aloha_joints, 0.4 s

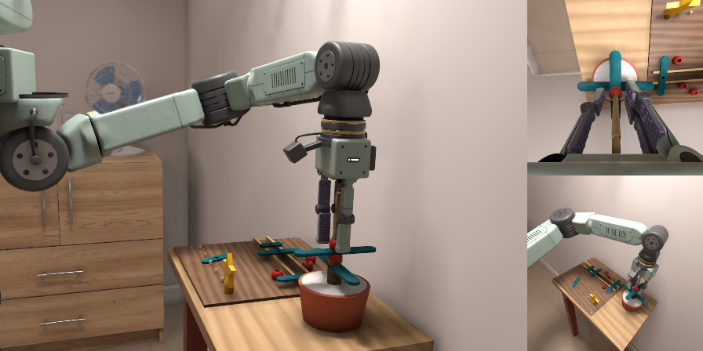R joints -18 105 81 91 74 98 105, 688 -262 128, 0 0 -100, 0 100 0, 34. Torso joints 583. Base. Camera 392 -959 353, 25 95 -18, 97 -25 3
[-0.313, 1.837, 1.422, 1.590, 1.297, 1.711, 1.827, 0.28, 0.583, 0.000, 0.000, 0.000]

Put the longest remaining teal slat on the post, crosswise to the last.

[-0.287, 1.934, 1.348, 1.480, 1.221, 1.817, 1.851, 0.28, 0.583, 0.000, 0.000, 0.000]
